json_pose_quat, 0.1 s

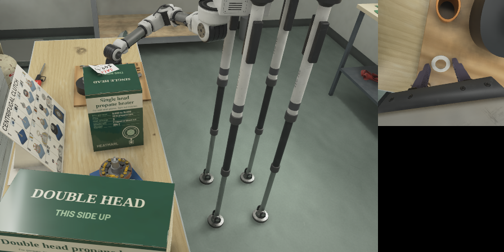R 668 -85 27, 0 0 -100, 60 -80 0, 54. Base. Camera 556 1378 1035, -14 -76 -64, -99 13 6
{"arm": {"position": [0.668, -0.085, 0.027], "rotation": [0.002, 0.949, 0.316, 0.000], "gripper": 0.054}, "base": [0.000, 0.000, 0.000]}

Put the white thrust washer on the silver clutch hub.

{"arm": {"position": [0.668, -0.085, 0.025]}}
